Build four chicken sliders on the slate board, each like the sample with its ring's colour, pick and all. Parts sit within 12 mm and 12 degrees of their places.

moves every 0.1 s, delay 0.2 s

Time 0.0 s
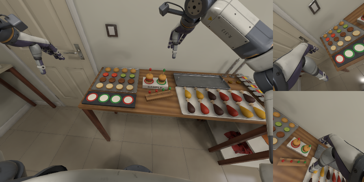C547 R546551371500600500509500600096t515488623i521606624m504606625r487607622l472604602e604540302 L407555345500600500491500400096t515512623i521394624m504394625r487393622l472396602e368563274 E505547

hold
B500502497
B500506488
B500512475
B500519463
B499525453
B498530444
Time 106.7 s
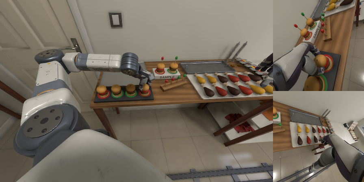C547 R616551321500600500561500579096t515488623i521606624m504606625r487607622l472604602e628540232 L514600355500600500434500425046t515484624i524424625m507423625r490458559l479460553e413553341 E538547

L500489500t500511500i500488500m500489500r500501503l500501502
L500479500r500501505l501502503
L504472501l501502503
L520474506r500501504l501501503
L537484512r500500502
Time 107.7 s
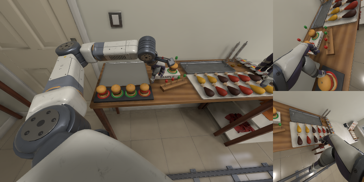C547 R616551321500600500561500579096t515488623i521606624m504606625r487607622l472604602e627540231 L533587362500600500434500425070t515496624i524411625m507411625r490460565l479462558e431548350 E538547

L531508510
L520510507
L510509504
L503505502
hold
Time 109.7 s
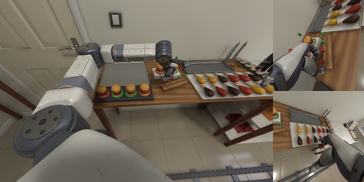C547 R616551321500600500561500579096t515488623i521606624m504606625r487607622l472604602e628540232 L549593367500600500434500425047t515485624i524424625m507422625r490460566l479461559e449551354 E538547

L500502501t500497500i500504500m500505500
L500508501t500496500i500504500m500505500
L500515501t500496500m500505500
L500514500t500496500i500504500m500505500
L500509500t500496500i500504500m500505500e501501500
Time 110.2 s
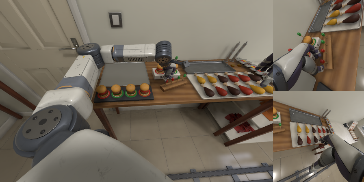C547 R616551321500600500561500579096t515488623i521606624m504606625r487607622l472604602e628540232 L549593367500600500434500425033t515478624i524431625m507430625r490460566l479461559e449551354 E538547

L500504500t500496500m500505500e500498500
L500502500t500495500i500504500m500505500
Lt500495500i500504500m500505500
Lt500495500m500505500
Lt500495500i500504500m500505500
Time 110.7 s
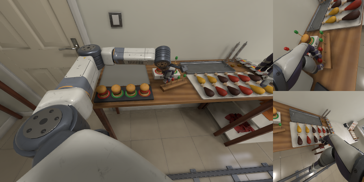C547 R616551321500600500561500579096t515488623i521606624m504606625r487607622l472604602e628540232 L549598367500600500434500425019t515472624i524437625m506439625r490460566l479461559e449552354 E538547

Lt500495500i500504500m500505500
Lt500500499i500504500m500501500
Lt500496499i500501500m500501499
Lt501492497i499502499m499502498r500500497l500500498
L500499500t501491498i499501499
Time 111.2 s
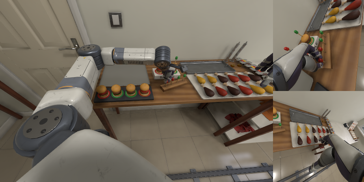C547 R616551321500600500561500579096t515488623i521606624m504606625r487607622l472604602e628540232 L549598367500600500434500425010t515468625i524441626m507444626r490460566l479461559e449552354 E538547

L500494500t501493498i499503499m500503499r500500497l501500497
L500486500r500500497
L500473500t500495499i499505499l501499498
L497462500i499505498r500500497l500499498
L484460497
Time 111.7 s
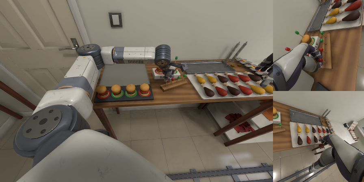C547 R616551321500600500561500579096t515488623i521606624m504606625r487607622l472604602e628540231 L549597367500600500434500425008t515465624i524440626m506445625r490460563l479461557e449552354 E538547

L467463495
L453472492t501493498r500499498l500499498
L445480492e449492486
L443488491
L442491490r500499499
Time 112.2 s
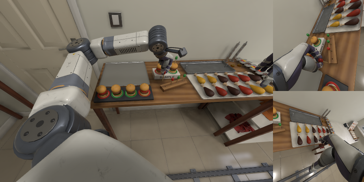C547 R616551321500600500561500579096t515488623i521606624m504606625r487607622l472604602e627540232 L538578365500600500434500425008t515466624i524441625m506445625r490459559l479460554e439546352 E538547

L442493490
L442494491
L442496491
L442497490
L441498490
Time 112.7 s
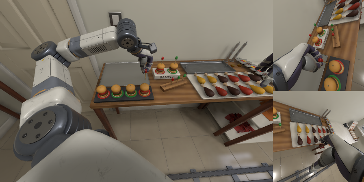C547 R616551321500600500561500579096t515488623i521606624m504606625r487607622l472604602e628540231 L510574361500600500434501425008t515466624i524441625m506445625r490458558l478459552e412547340 E538547

L442498490
L442499491
L442500491e464516443
L443502491e470518443
L445504491e476519444
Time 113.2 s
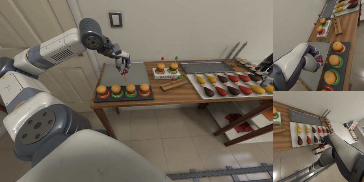C547 R616551321500600500561500579096t515488623i521606624m504606625r487607622l472604602e628540231 L480573356500600500434501425008t515466624i524441625m506445625r490458558l478459552e388551316 E538547

L452505492
L460506494
L473506496
L484507498
L493505499
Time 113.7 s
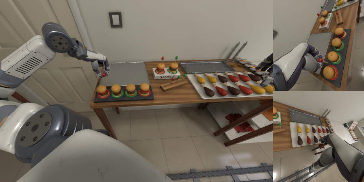C547 R616551321500600500561500579096t515488623i521606624m504606625r487607622l472604602e628540232 L455574351501600500434501425008t515466624i524441625m506445625r490458558l478459552e377559290 E538547

hold
hold
L500500500
hold
L495500500
L487501501
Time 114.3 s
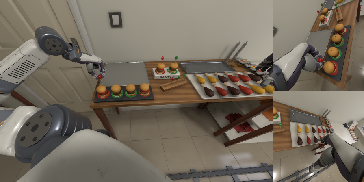C547 R616551321500600500561500579096t515488623i521606624m504606625r487607622l472604602e628540232 L451576350500600500434500425008t515466624i524441625m506445625r490458558l478459552e376561285 E538547

L484502501
L490503501
L497505500
L500507500
L500509500e501504498
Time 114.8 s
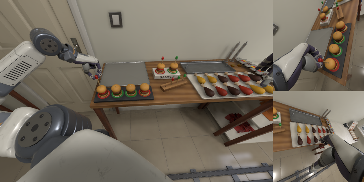C547 R616551321500600500561500579096t515488623i521606624m504606625r487607622l472604602e628540232 L446577351500600500434500425008t515466624i524441625m506445625r490458558l478459552e376561281 E538547

L500510500
L500510500
L500510500
L501508500
L501506500
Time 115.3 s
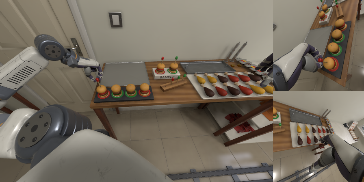C547 R616551321500600500561500579096t515488623i521606624m504606625r487607622l472604602e628540232 L446582351500600500434500425008t515466624i524441625m506445625r490458558l478459552e376563279 E538547

L500503500
hold
hold
hold
Lt500497499i500502499m500501500
L500499500t500501500i500501500m500501500
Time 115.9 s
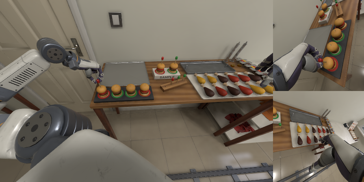C547 R616551321500600500561500579096t515488623i521606624m504606625r487607622l472604602e628540232 L446584351500600500434500425008t515466624i524441625m506445625r490458558l478459552e376563278 E538547

Lt500502500i500498500m500498500
L500497500t500504500i500496500m500495500
L500492500t500510500i500489500m500486500r500500502l500500502
L500484500i500490500m500486500r500501504
L501472500t500506500i500494500m500490500l501503503
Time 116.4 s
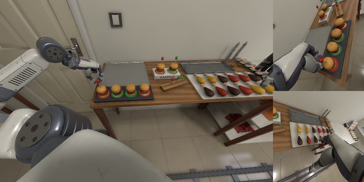C547 R616551321500600500561500579096t515488623i521606624m504606625r487607622l472604602e628540232 L446583351500600500434500425014t515469624i524438625m507442625r490458558l478459552e376563278 E538547

L505464501r500500504l501502503e503496524
L524473505r500500503l500500503
L545489510l500500503
L558502512r500500502
L560506512
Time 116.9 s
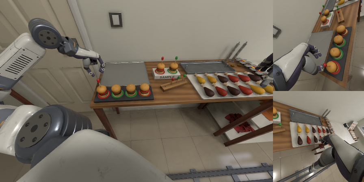C547 R616551321500600500561500579096t515488623i521606624m504606625r487607622l472604602e628540232 L449571352500600500434500425032t515477624i524430625m507430625r490459563l479461557e377561288 E538547

L559507512r500501502l500500501
L559507512
L559507512
L559508512
L559509512
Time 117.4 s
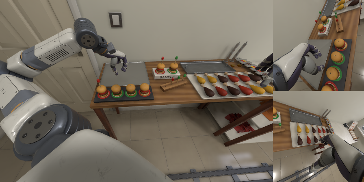C547 R616551321500600500561500579096t515488623i521606624m504606625r487607622l472604602e628540232 L481573358500600500434500425032t515477624i524430625m507430625r490460566l478461559e388552315 E538547

L558509512
L559509511e552494540
L559509511e552493535
L558508512
L558509512
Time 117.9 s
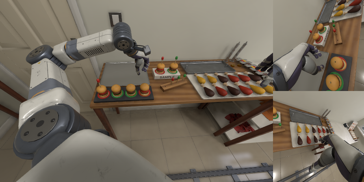C547 R616551321500600500561500579096t515488623i521606624m504606625r487607622l472604602e628540232 L511578364500600499434499425032t515477624i524430625m507430625r490460566l478461559e411548339 E538547

L558510512
L557510512
L557511512e555500513
L558512512e555498509
L557512512e556502506
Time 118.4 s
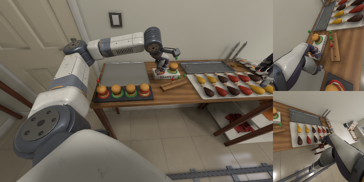C547 R616552321500600500561500579096t515488623i521606624m504606625r487607622l472604602e628540231 L537582370500600499434499425032t515477624i524430625m507430625r490460566l478461559e438548352 E538547

L556512511e554504502
L548512509
L539511508
L526508507
L516509504
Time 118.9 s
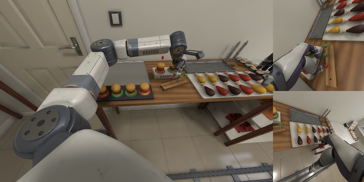C547 R616550321500600500561500579096t515488623i521606624m504606625r487607622l472604602e627539232 L566587376499600499434499425032t515477624i524430625m507430625r490460566l478461559e465547354 E538547

L507505502
hold
hold
hold
L500510500t500495500i500504500m500505500
L500519500
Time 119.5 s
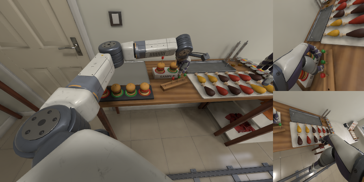C547 R616550321500600500561500579096t515488623i521606624m504606625r487607622l472604602e627539232 L572590377500600500434500425032t515477624i524430625m507430625r490460566l478461559e473549354 E538547

L500519500t500495500i500504500m500505500
L500511501t500496500i500504500m500505500
L500506500t500496500i500504500m500505500
Lt500496500i500504500m500505500
Lt500496500i500504500m500505500
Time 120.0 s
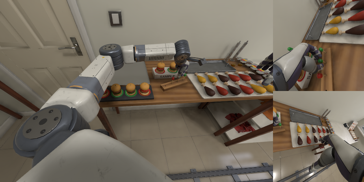C547 R616550321500600500561500579096t515488623i521606624m504606625r487607622l472604602e627539232 L572596377500600500434500425021t515471624i524434625m507435625r490460566l478461559e472552354 E538547

Lt500496500i500504500m500505500
Lt500496500i500504500m500505500
L500499500t499500500i500505500m500505500
L500494500t500496499i499501500m500501499
L500486500t501492497i499502499m499502498r500500497l501500498
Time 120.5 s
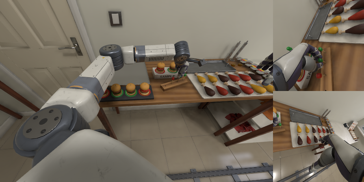C547 R616550321500600500561500579096t515488623i521606624m504606625r487607622l472604602e627539232 L572597377500600500434500425010t515467625i524440625m507443626r490460566l478461559e473552354 E538547

L500473500t501490497
L499462499500499500500t501491498i499504499m500504499l501500497
L495452498i499506498r500500497e500476499
L488448497l500500498e493473499
L473456494r500500497l500500498e479480501
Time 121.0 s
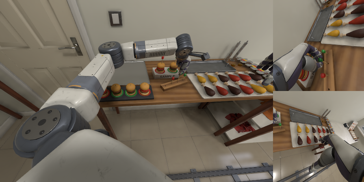C547 R616550321500600500561500579096t515488623i521606624m504606625r487607622l472604602e627539232 L572587377500600500434500425008t515465624i524439626m506444625r490460563l479461557e473548354 E538547

L459468490e464488502
L448479488r500499497l500499498e451492501
L444486487
L443492486
L444495486i499504499r499499499l500499499
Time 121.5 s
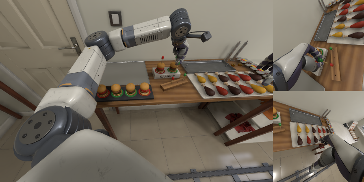C547 R616550321500600500561500579096t515488623i521606624m504606625r487607622l472604602e627539232 L558568373500600500435501424008t515466625i524441625m507444625r491460560l479460554e460539354 E538547

L443498486
L442500486
L441502486
L442503486
L443505486
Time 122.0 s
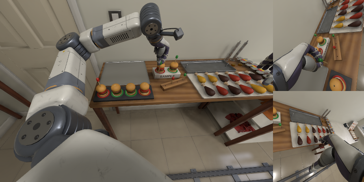C547 R616549321500600500561500579096t515488623i521606624m504606625r487607622l472604602e627539232 L533565367501600501435501424008t515465625i524440626m507444626r490459558l478459553e433541350 E538547

L444505486
L443507486
L443507486
L444509487
L446510487
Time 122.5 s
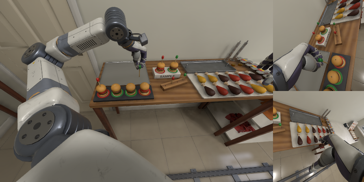C547 R616549321500600500561500579096t515488623i521606624m504606625r487607622l472604602e627539232 L501567359501600501435501424008t515465625i524440626m507444626r490459558l478459553e406547336 E538547

L454511489
L463511491
Re500500501 L475510494e482509470
L485508496
L493505499
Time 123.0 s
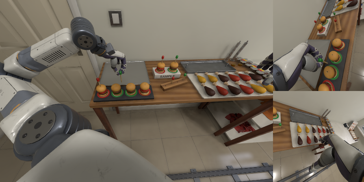C547 R616549321500600500561500579096t515488623i521606624m504606625r487607622l472604602e627539232 L477572353500600500435501424008t515465625i524440626m507444626r490459558l478459553e386552312 E538547

hold
hold
hold
L493500501
L486501502
L487503502
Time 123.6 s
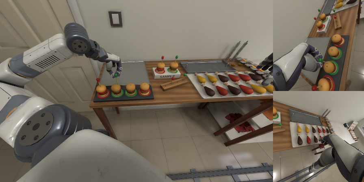C547 R616550321500600500561500579096t515488623i521606624m504606625r487607622l472604602e627540232 L473575352500600500435500424008t515465625i524440626m507444626r490459558l478459553e383554307 E538547

L494504501
L499506500
L501507500
L500509500
L500511499
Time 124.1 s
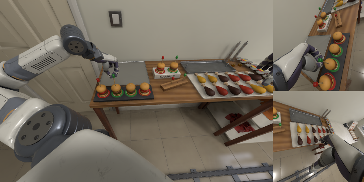C547 R616550321500600500561500579096t515488623i521606624m504606625r487607622l472604602e627540232 L469576353500600500435500424008t515465625i524440626m507444626r490459558l478459553e381555302 E538547

L500511499
L500509500
L500507500
L500505500
hold
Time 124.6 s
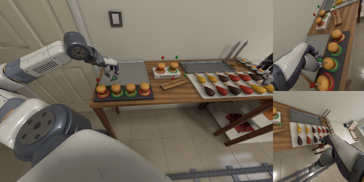C547 R616550321500600500561500579096t515488623i521606624m504606625r487607622l472604602e627540232 L469581353500600500435500424008t515465625i524440626m507444626r490459558l478459553e380555300 E538547

hold
hold
L500499500t500496499i500503499m500501499
Lt500499500i500501500m500501500
L500498500t500502500i500498500m500498500
L500497500t500504500i500495500m500496500
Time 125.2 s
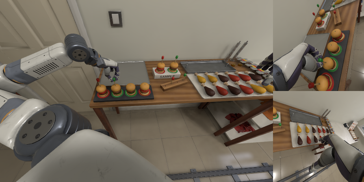C547 R616550321500600500561500579096t515488623i521606624m504606625r487607622l472604602e627540232 L469582353500600500435500424008t515465625i524440626m507444626r490459558l478459553e380555300 E538547

L500492500t500510499i500489499m500487499r500500502l500500502
L500484500t500511500i500490500m500486500r500500503
L502472500t500507500i499494500m500490500r500500504l501503503e507500515
L506464501r500500504l501502503e512499525
L525474507l500500503
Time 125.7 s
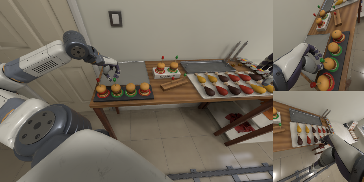C547 R616550321500600500561500579096t515488623i521606624m504606625r487607622l472604602e627540232 L469579353500600500435500424027t515474624i524431625m507433625r490459560l478459554e380555301 E538547

L545490512i500501500r500500502l500500503
L558503515r500500502
L561507515
L560508515l501500501
L559508514r500501501
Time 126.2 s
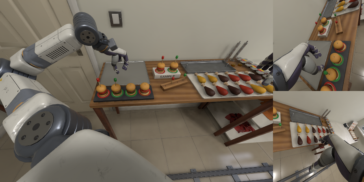C547 R616550321500600500561500579096t515488623i521606624m504606625r487607622l472604602e627539232 L483569356500600500435500424032t515477625i523430625m507429625r490459564l478461558e391551321 E538547

L559509514
L559509515r500501501e551492534
L559510515e551493529
L559509515
L559510514
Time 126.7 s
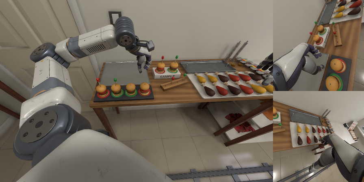C547 R616550321500600500561500579096t515488623i521606624m504606625r487607622l472604602e627539232 L513574364500600499435499424032t515477625i523430625m507429625r490460566l479461559e416547343 E538547

L559510515
L558510515
L557511515
L558512515
L559512515e557502502
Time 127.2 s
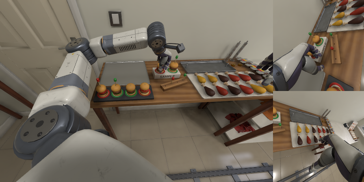C547 R616550321500600500561500579096t515488623i521606624m504606625r487607622l472604602e627540232 L542579371500600499435499424032t515477625i523430625m507429625r490460566l479461559e444546353 E538547

L558513515e556501498
L555513514e553501494
Re499500501 L548514513
L540511512
L527509508
